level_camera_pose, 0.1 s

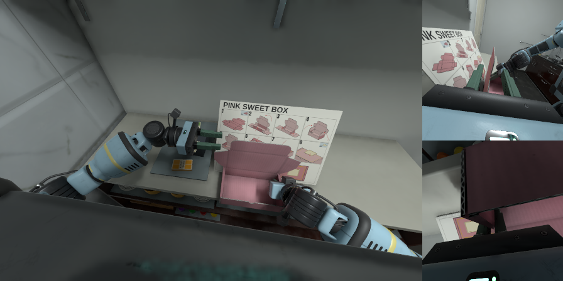R 258 543 258, 11 74 66, -99 1 15, 9. L 22 361 316, 99 -1 -15, -15 0 -99, 40. Base. Head 9 49. Camera 1418, 0 75 66, 100 0 0
R565636314511574566401501515009 L506590329599499485485500401040 B500500500 E500500

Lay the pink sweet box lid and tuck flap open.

R565637314511574566401501516007 L506592329
